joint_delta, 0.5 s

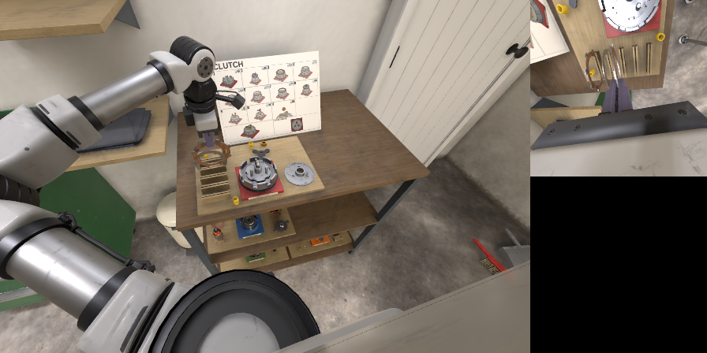R joints -55 105 80 110 79 93 33, 717 -4 192, 12 5 -99, -99 -2 -12, 2. Torso joints 656. Camera 243 -22 582, 61 -18 -77, -29 -96 0

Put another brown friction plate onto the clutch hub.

R586550543691732515092498
